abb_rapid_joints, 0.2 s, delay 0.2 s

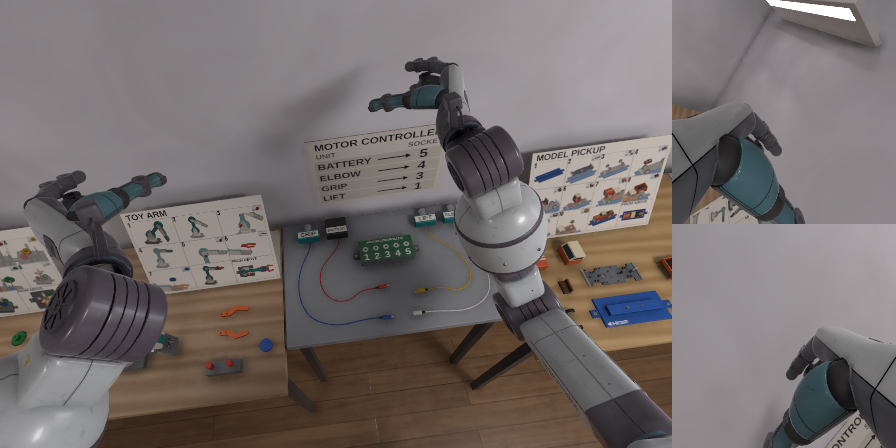R joints 64 4 -23 119 -3 -87 98, 758 12 652, 70 66 -26, 70 -71 9, 69, tips 22 -6 154, 22 113 154, 8 55 93. L joints 32 88 14 136 41 -88 139, 563 479 703, 93 -13 -35, -17 -98 -7, 69, tips 22 6 154, 22 -113 154, 9 -55 93. Torso joints 542. Base. Camera 186 162 1077, 55 0 -83, -12 -99 -8
T_ROB_R: MoveAbsJ [64.3,3.9,-23.3,118.8,-2.6,-87.4,97.6], vmax, fine, tool0;
T_ROB_R: g_MoveTo 69.0;
T_ROB_R: Set_thumb [21.6,-5.7,153.8];
T_ROB_R: Set_index [21.6,112.7,154.3];
T_ROB_R: Set_middle [8.1,54.7,92.7];
T_ROB_L: MoveAbsJ [32.4,88.0,14.4,136.4,40.8,-88.4,138.9], vmax, fine, tool0;
T_ROB_L: g_MoveTo 68.9;
T_ROB_L: Set_thumb [21.5,5.7,153.8];
T_ROB_L: Set_index [21.6,-112.7,154.3];
T_ROB_L: Set_middle [8.5,-54.5,93.0];
Set_torso [542.0];
Set_base [0.0,0.0,0.0];

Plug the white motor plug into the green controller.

T_ROB_R: MoveAbsJ [57.0,14.8,-25.5,126.6,7.6,-85.6,97.2], vmax, fine, tool0;
T_ROB_R: g_MoveTo 50.3;
T_ROB_R: Set_thumb [21.7,7.1,153.0];
T_ROB_R: Set_index [23.4,95.9,139.9];
T_ROB_R: Set_middle [8.1,54.7,92.6];
T_ROB_L: MoveAbsJ [24.2,75.7,20.8,136.5,45.9,-85.4,119.2], vmax, fine, tool0;
T_ROB_L: g_MoveTo 50.1;
T_ROB_L: Set_thumb [21.7,-7.2,153.1];
T_ROB_L: Set_index [23.4,-95.9,139.9];
T_ROB_L: Set_middle [8.5,-54.5,92.8];
